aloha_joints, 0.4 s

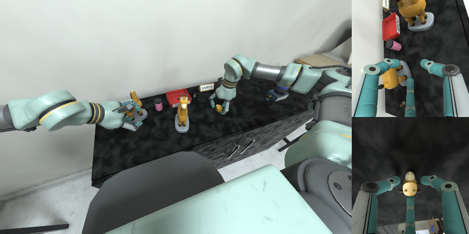R joints 90 67 -97 103 -123 100 -42, 454 -406 24, 0 0 -100, -67 -74 0, 50, tips 0 -33 146, 29 17 146, -28 16 147. L joints 98 42 -99 135 -133 60 -77, 440 30 130, 36 -56 -75, -92 -33 -20, 50, tips 0 33 146, 29 -17 146, -28 -17 147. Torso joints 277. Base. Camera 98 -26 506, 60 -21 -78, -33 -95 0
[1.716, 0.735, -1.724, 2.348, -2.328, 1.043, -1.338, 0.35, 0.000, 0.033, 0.146, 0.029, -0.017, 0.146, -0.028, -0.017, 0.147, 1.568, 1.174, -1.694, 1.800, -2.140, 1.738, -0.741, 0.35, 0.000, -0.033, 0.146, 0.029, 0.017, 0.146, -0.028, 0.016, 0.147, 0.277, 0.000, 0.000, 0.000]

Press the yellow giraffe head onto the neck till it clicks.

[1.716, 0.735, -1.724, 2.348, -2.329, 1.043, -1.338, 0.35, 0.000, 0.033, 0.146, 0.029, -0.017, 0.146, -0.029, -0.017, 0.147, 1.563, 1.174, -1.694, 1.800, -2.140, 1.731, -0.738, 0.24, 0.000, -0.024, 0.145, 0.019, 0.010, 0.143, -0.018, 0.011, 0.144, 0.277, 0.000, 0.000, 0.000]
